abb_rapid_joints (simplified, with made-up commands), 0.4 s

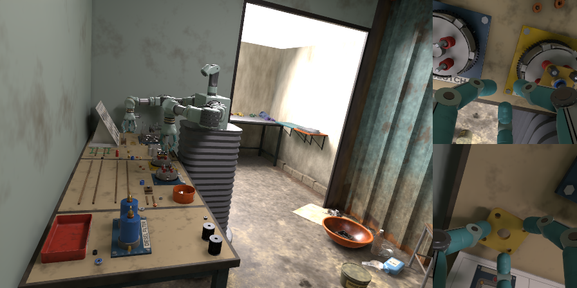R joints 77 59 -81 67 -128 103 71, 530 -512 43, 0 0 -100, 10 99 0, 46, tips 0 -27 146, 30 15 147, -29 15 147. L joints 95 69 -92 133 -123 110 -17, 352 309 133, 0 0 -100, 69 -72 0, 24, tips 0 20 147, 17 -10 146, -18 -10 147. Torso joints 389. Base. Camera 602 1723 550, -35 -91 -24, -94 32 13
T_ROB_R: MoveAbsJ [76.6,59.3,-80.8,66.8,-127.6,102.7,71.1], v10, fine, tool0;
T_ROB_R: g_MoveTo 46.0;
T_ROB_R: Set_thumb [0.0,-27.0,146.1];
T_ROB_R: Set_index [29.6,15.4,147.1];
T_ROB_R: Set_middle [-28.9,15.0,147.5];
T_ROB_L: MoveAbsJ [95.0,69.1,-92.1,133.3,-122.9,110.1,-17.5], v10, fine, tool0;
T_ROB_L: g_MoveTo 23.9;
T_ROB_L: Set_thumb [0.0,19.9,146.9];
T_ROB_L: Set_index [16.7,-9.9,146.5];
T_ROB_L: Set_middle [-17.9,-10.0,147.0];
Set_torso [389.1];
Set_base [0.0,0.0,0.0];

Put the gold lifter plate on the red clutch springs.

T_ROB_R: MoveAbsJ [86.0,56.1,-83.6,74.6,-130.2,113.0,68.9], v200, fine, tool0;
T_ROB_R: g_MoveTo 31.0;
T_ROB_R: Set_thumb [0.0,-17.1,142.2];
T_ROB_R: Set_index [11.8,7.3,141.0];
T_ROB_R: Set_middle [-10.9,6.1,141.0];
T_ROB_L: MoveAbsJ [95.0,69.1,-92.1,133.2,-122.9,110.1,-17.5], v10, fine, tool0;
T_ROB_L: g_MoveTo 23.5;
T_ROB_L: Set_index [16.8,-10.0,146.4];
T_ROB_L: Set_middle [-17.7,-10.0,147.0];
Set_base [0.0,-0.2,0.0];
